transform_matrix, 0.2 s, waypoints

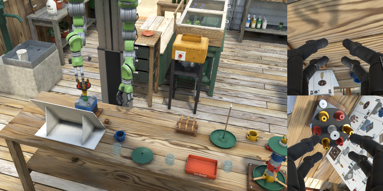R 524 9 305, 13 9 -99, 85 51 16, 50, tips 18 -33 147, 18 33 146, -18 33 147, -18 -33 147. L 440 278 100, 22 -6 -97, 25 97 0, 24, tips 18 20 147, 18 -20 146, -18 -20 146, -18 20 147. Base. Camera 1894 823 1270, -78 -22 -58, -28 96 1
right matrix: -0.515 0.847 0.133 0.524 0.857 0.508 0.085 0.009 0.005 0.157 -0.988 0.305; gripper: 0.050; thumb: 0.018 -0.033 0.147; index: 0.018 0.033 0.146; middle: -0.018 0.033 0.147; ring: -0.018 -0.033 0.147
left matrix: -0.942 0.255 0.218 0.440 0.248 0.967 -0.059 0.278 -0.226 -0.001 -0.974 0.100; gripper: 0.024; thumb: 0.018 0.020 0.147; index: 0.018 -0.020 0.146; middle: -0.018 -0.020 0.146; ring: -0.018 0.020 0.147
base: 0.000 0.000 0.000

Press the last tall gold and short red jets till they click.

right matrix: -0.513 0.848 0.131 0.524 0.858 0.507 0.082 0.009 0.003 0.154 -0.988 0.304; gripper: 0.051; index: 0.018 0.034 0.147
left matrix: -0.942 0.255 0.217 0.440 0.248 0.967 -0.059 0.278 -0.225 -0.002 -0.974 0.100; middle: -0.018 -0.020 0.147; ring: -0.018 0.019 0.147
